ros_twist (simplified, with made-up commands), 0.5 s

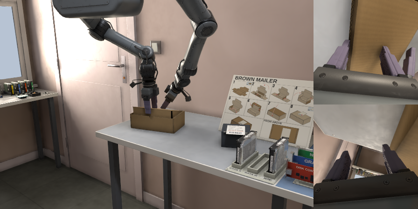R 537 21 899, 26 62 -74, -92 -7 -38, 69. L 370 18 909, 14 1 -99, 99 7 14, 65. Base. Camera -906 -747 1307, 84 48 -25, 49 -87 -3

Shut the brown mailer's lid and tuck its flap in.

right_twist: {linear: {x: -0.078, y: -0.160, z: 0.083}, angular: {x: -0.12, y: -0.12, z: -0.03}}
right_gripper: {position: 0.030}
left_twist: {linear: {x: -0.003, y: 0.000, z: -0.027}, angular: {x: -0.04, y: 0.43, z: 0.00}}
left_gripper: {position: 0.065}
cmd_vel: {linear: {x: 0.000, y: 0.000}, angular: {z: 0.000}}
